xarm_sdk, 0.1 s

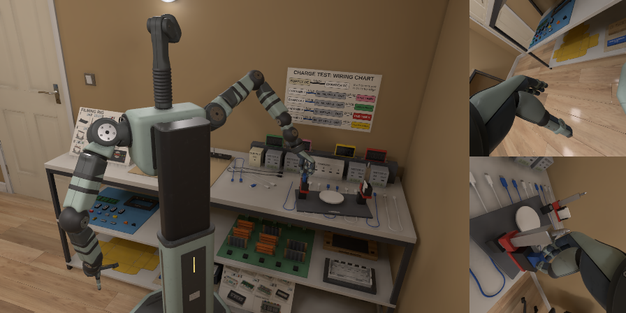R -128 -599 939, -14 21 -97, -65 -75 -7, 7, tips 13 28 104, 19 47 106, 4 47 105, -8 36 47. L 167 303 528, 1 -2 -100, -100 0 -1, 81, tips 13 10 103, 18 -89 104, 3 -90 105, -11 -90 102. Base. Camera -1066 455 1620, 75 -52 -40, -56 -83 3
right.set_servo_cartesian([-128.4, -598.9, 939.2, -175.9, 14.3, -39.8])
right.set_gripper_position(72)
right.move_thumb(12.7, 27.5, 104.2)
right.move_index(19.1, 47.2, 105.6)
right.move_middle(3.6, 46.7, 105.2)
right.move_ring(-8.4, 35.9, 47.2)
left.set_servo_cartesian([166.7, 302.8, 527.9, -179.3, -0.9, -90.2])
left.set_gripper_position(850)
left.move_thumb(12.6, 10.3, 103.3)
left.move_index(17.7, -89.0, 104.3)
left.move_middle(3.4, -89.5, 105.3)
left.move_ring(-10.5, -90.1, 102.1)
base.move(0.0, 0.0, 0.0)

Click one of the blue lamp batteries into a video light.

right.set_servo_cartesian([-128.4, -598.7, 939.3, -175.9, 14.3, -39.8])
right.set_gripper_position(0)
right.move_thumb(13.7, 27.5, 104.2)
right.move_index(20.1, 47.2, 105.6)
right.move_middle(4.6, 46.7, 105.2)
right.move_ring(-8.4, 36.0, 47.2)
left.set_servo_cartesian([166.8, 302.8, 527.9, -179.3, -1.0, -90.2])
